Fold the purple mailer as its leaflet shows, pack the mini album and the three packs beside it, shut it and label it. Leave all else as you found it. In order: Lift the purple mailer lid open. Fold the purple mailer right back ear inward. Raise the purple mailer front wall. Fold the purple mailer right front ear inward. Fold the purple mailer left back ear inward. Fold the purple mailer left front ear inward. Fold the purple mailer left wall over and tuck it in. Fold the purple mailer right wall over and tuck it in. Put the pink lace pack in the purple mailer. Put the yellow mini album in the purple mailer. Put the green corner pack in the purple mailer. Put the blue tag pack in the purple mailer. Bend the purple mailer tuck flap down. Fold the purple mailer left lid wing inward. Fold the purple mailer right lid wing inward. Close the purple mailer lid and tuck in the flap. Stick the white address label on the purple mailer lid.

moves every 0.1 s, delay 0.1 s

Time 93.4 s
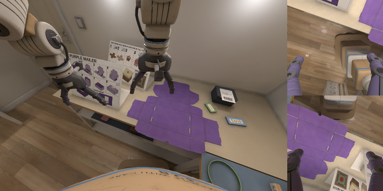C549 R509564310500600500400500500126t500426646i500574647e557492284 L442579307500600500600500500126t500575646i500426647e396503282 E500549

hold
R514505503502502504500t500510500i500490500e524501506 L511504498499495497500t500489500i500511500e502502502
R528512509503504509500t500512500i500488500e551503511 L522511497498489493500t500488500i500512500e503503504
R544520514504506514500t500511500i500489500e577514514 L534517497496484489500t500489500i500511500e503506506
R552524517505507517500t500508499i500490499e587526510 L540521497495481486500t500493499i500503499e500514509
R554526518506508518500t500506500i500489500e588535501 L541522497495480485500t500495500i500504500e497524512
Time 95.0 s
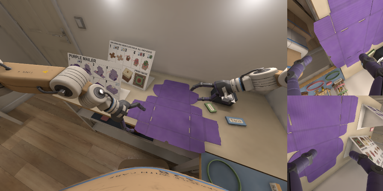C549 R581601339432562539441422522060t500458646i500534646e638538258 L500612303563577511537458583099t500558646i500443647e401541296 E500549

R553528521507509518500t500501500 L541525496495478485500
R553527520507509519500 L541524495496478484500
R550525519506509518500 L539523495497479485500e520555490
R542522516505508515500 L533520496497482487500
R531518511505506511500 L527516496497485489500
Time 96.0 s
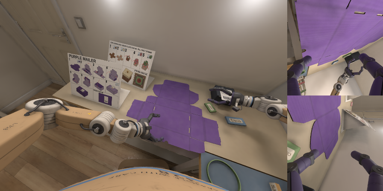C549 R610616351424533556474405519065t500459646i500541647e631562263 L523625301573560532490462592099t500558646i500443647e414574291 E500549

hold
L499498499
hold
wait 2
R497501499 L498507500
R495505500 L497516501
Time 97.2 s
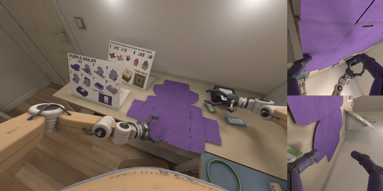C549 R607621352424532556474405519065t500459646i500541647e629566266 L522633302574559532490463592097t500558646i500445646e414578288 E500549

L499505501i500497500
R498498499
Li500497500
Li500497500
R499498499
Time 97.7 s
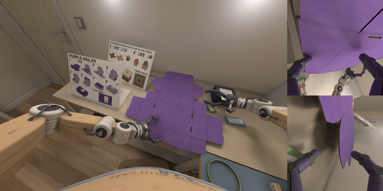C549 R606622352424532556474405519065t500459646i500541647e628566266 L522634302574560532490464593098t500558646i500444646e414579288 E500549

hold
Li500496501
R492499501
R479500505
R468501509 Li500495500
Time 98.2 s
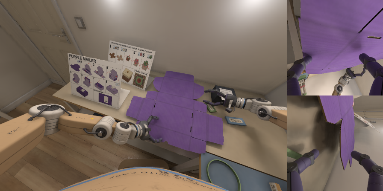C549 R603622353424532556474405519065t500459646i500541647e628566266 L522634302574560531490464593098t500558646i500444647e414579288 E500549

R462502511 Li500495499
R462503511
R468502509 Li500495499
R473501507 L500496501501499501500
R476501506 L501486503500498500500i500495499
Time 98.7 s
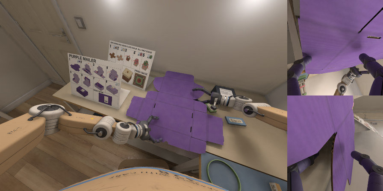C549 R585624359424532556474405519065t500459646i500541647e626567269 L522633303573560532489464593101t500558646i500441647e415578289 E500549

R482500505 L503484506496493498500
R490498502 L505491507491487497500
L506499507487484496500i500502500
L506502507485482495500i500503501e513507498
L506504507485482494500i500503501
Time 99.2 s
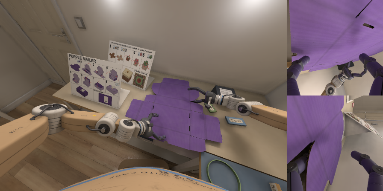C549 R581625360424532556474405519066t500458646i500541647e624567270 L525630306569562537467482593102t500558646i500440646e418580288 E500549

L506505507486483495500
R498497496505499498500t500503500i500496500 L505507505489486496500
R497496491513497495500t500509499i500487499e502501497 L502512503493491498500i500501500
R496494487519495493500t500516497i500477496 L500516500496495499500
R494492486522495492500t500500499i500502500 L499517500
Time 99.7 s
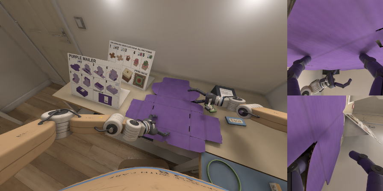C549 R580623357423527558466406500042t500467645i500526645e626567269 L528636309565564540448500585100t500558646i500442647e423584286 E500549

R493493485523494492500t500500501i500504501 L498516499500500500500t500498500i500504500
R494492485523493492500i500508502 Lt500493501i500510501
R494492484522492492500t500504501 L497511499t500492501i500511501
R493491483521491491500t500505500 Lt500494501i500508501
R493491482520490491500t500503499i500496499 Lt500495501i500506501
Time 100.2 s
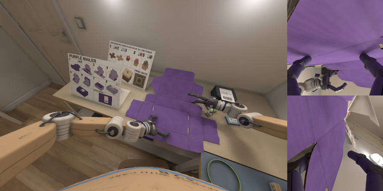C549 R578620350420517557456418463055t500462647i500534647e628569265 L528637310566563541448500585100t500559646i500442646e423586285 E500549

R494491481520489490500t500511498i500484497 Lt500496501i500505501
R494492481519488490500t500521495i500472491 Lt500497501i500504501
R495494481519488489500t500527492i500467487 Li500503501
R495496481519488488500t500515496i500484495 Lt500498501
R495496481518489488500t500498503i500516508 Li500502501
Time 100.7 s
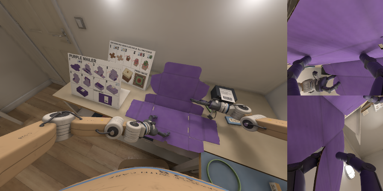C549 R576617341412515546454447429004t500482642i500502636e629566264 L528637310566563541448500585100t500559646i500442646e423586285 E500549

R496497481518489487500t500492505i500523510
R495498482517489486500t500493504
R495498482517489486500
R495498482518490486500t500502500
R495499482518490486500t500508498i500496499 Li500501501
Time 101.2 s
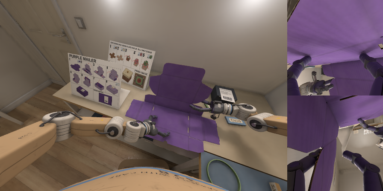C549 R574617332410524535461488409039t500469648i500525646e633557265 L528637310566563541447500585100t500559646i500442646e423586285 E500549

R495500483519491487500t500516495i500484495 Lt500499500
R495502482520492489500t500522492i500475491e506491492
R495503481521492490500t500526489i500470486e507497487
R496504481522492490500i500479489e506499488
R496504482522492490500t500515495i500487495e505500489
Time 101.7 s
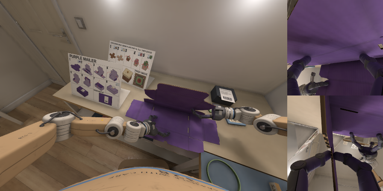C549 R572619324410529533474525407000t500487642i500501638e636553261 L528637310566563541448500585100t500559646i500442646e423586285 E500549

R496506483522493491500t500494505i500520510e504501490
R496507483522493491500t500492505i500523510e503502492
R495508484521493491500t500491504i500525508e503502492
R495510485519494490500i500507501
R495512486519495490500i500497499
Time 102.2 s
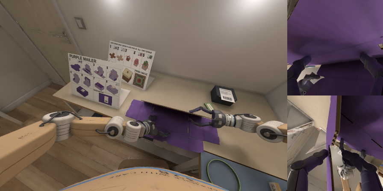C549 R570624316411531533492561421031t500477648i500524649e638554256 L528637310566563540448500585100t500559645i500442646e423585286 E500549

R495512487520496490500t500502500i500494498
R495513487520496491500t500504500i500496499
R496513487519496491500t500505499
R496511488514497492500t500507498
Rt500510497
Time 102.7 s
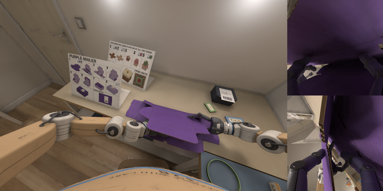C549 R569630310414533540508584447032t500470649i500519647e638556254 L528637310567563540448500585100t500559645i500442646e423585285 E500549

R496503494501499499500t500515496
Rt500518495
Rt500519495
Rt500520494
R498500497493500502500t500510495i500509500
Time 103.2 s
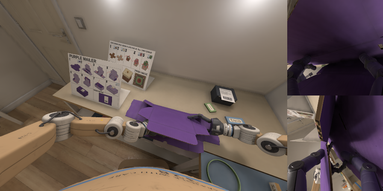C549 R568630310414533540508585448029t500472648i500518647e638556254 L528637310567563540448500586100t500558645i500442646e423586285 E500549

R498494501485501506500
R499489505478503510500t500509495
R500485509474505512500t500508496
R502484513473506512500t500505497
R503484517473507512500t500502499
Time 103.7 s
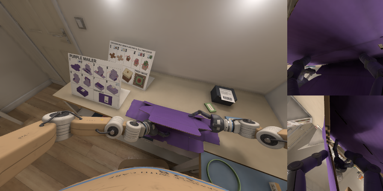C549 R568625314411531534491560421031t500479643i500527647e638554255 L528637310567563540448500586100t500558645i500442646e423585286 E500549

R503485519472508512500t500499500
R503486521473509511500t500497501
R504488521474509510500t500496502
R504490520476509510500t500496502
R503493518479508510500t500496502
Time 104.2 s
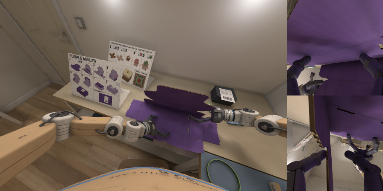C549 R571618326410529533469510406036t500475645i500527647e637555258 L528637310567563540448500586100t500558645i500442646e423585286 E500549

R503496515483507510500t500497501
R502497514485507511500t500497501
R502498513486507511500
R502498513486507511500
R503499514486507511500
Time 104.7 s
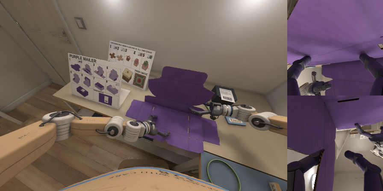C549 R572617332409522536459480411040t500471646i500527647e634560261 L528637310567563540448500586100t500558645i500442646e423585286 E500549

R504500513487507509500
R506501510489506506500t500501500
R512506502494504498500
R520513492501500486500
R527519483506497477500
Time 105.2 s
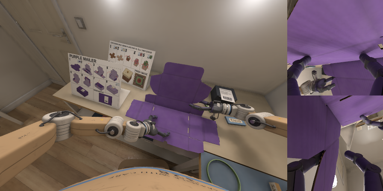C549 R580622335413529540452471417039t500472646i500527647e634561261 L528637310567563540448500586100t500558645i500442646e423585285 E500549

R530522480508495473500
R527520477508495473500
R517513475507495477500
R504505473505497483500
R489495473
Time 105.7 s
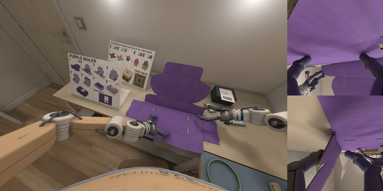C549 R589630323427555540452500412040t500471646i500527647e640550253 L528637310567563540448500586100t500559645i500442646e423585286 E500549

R479490475498501498500i500494500
R473490479493504501500
R472492487488509502500i500494500
R474494496482514503500t500504499i500496499
R476495503478516504500t500507498i500493497
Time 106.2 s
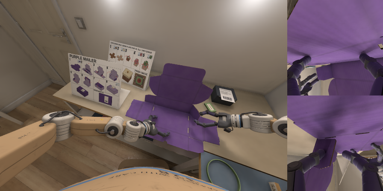C549 R576626316432562539439482423032t500472646i500520646e642546247 L528637310567563540448500586100t500559645i500442646e423585286 E500549

R477497508475517504500
R479498512475517503500t500507499i500494498e492498527
R480499515474516503500t500506499i500495499e488496535
R483501517475516504500t500506499i500494499e487499532
R486502518477519504500t500506499i500493499e486502530
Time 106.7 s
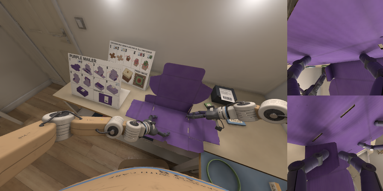C549 R567627322437572530425452454015t500481644i500512644e637546261 L528637310567563540448500586100t500558645i500442646e423585286 E500549

R489503518479522504500t500506499i500493498
R491503519481523503500t500506499i500493498
R492503519482523503500t500506499i500492498
R493503517483522503500t500506499i500492498
R494502513488517503500t500506499i500493498
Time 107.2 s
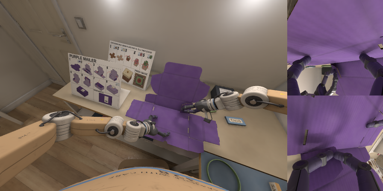C549 R563629331443578527420440505000t500489643i500503642e631547272 L528637310567563540448500586100t500558645i500442646e423585286 E500549

Rt500495503i500512505
R499499501499502500500
hold
R500497496503496499500t500485501i500515501
R501494489509489498500t500475500i500521500
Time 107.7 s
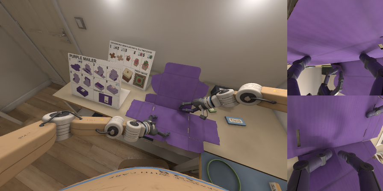C549 R563629332444578527421440512017t500483646i500516647e630548273 L528637310567563540448500586100t500558645i500442646e423585285 E500549

R501492483514483497500t500473499
R501490480517479497500t500480499
R502489479518478497500t500489499
R504489478517479497500
R509490477510489500500t500501500 L496504499499499502500
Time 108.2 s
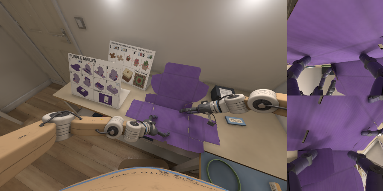C549 R564624322438573529422448465064t500453645i500534646e636546263 L528637310567563540448500586100t500558646i500442646e423585286 E500549

R517491478498505505500t500506501 L493492499
R522492479489517508500t500510501 L485483501494496505500t500500501i500501501
R522492479485521509500t500509501 L475476506488492508500t500504500i500497500
R510490476484519507500 L467480511483488511500t500509500i500492500e509478517
R493485472485514505500 L464484514481487513500t500509500i500491500
